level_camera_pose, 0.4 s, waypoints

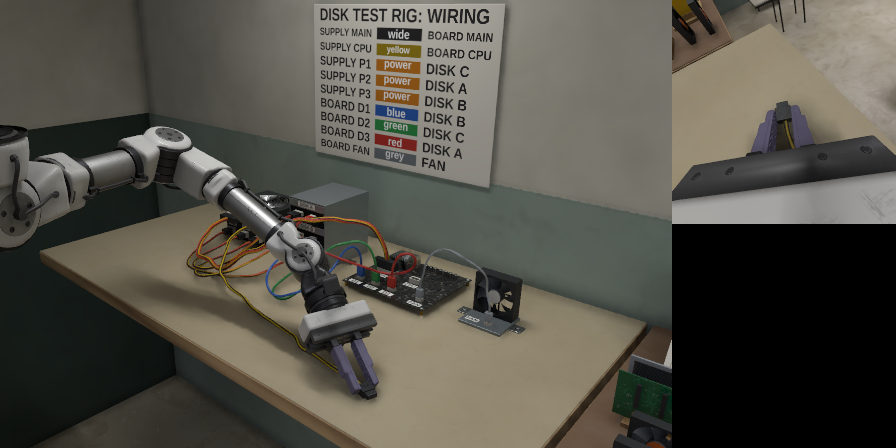R 40 534 772, 39 57 -72, -88 1 -47, 21. Base. Camera 549, 0 34 94, 100 0 0
R510633443539557428412501453021 B500500500

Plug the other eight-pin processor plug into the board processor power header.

R504601461515580442403501476000
